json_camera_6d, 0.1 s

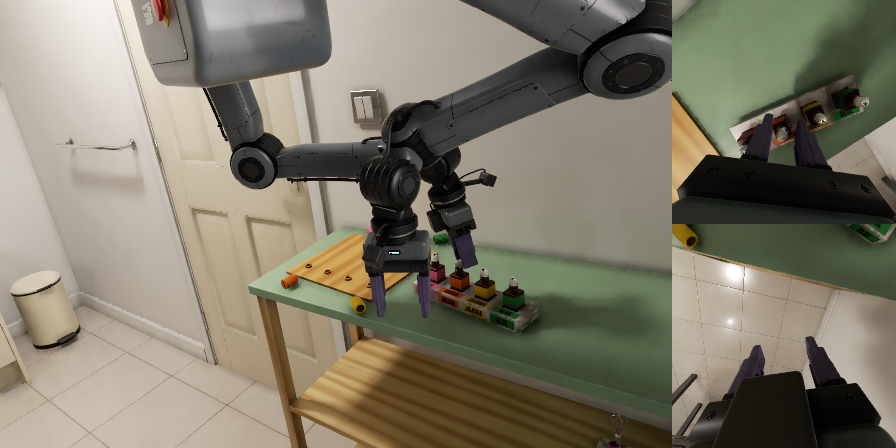R 107 132 778, 14 92 36, 96 -3 -29, 60. L 257 64 970, 34 87 36, 11 35 -93, 32. Base. Camera 538, -14 -92 -36
{"right": {"position": [0.107, 0.132, 0.778], "rotation": [0.255, -0.383, 0.888, 0.957, -0.034, -0.289], "gripper": 0.060}, "left": {"position": [0.257, 0.064, 0.970], "rotation": [0.933, -0.358, -0.025, 0.108, 0.346, -0.932], "gripper": 0.032}, "base": [0.000, 0.000, 0.000]}

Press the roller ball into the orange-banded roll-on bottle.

{"right": {"position": [0.107, 0.132, 0.778], "rotation": [0.255, -0.383, 0.888, 0.957, -0.033, -0.289], "gripper": 0.060}, "left": {"position": [0.257, 0.068, 0.971], "rotation": [0.933, -0.360, -0.024, 0.109, 0.345, -0.932], "gripper": 0.000}, "base": [0.000, 0.000, 0.000]}
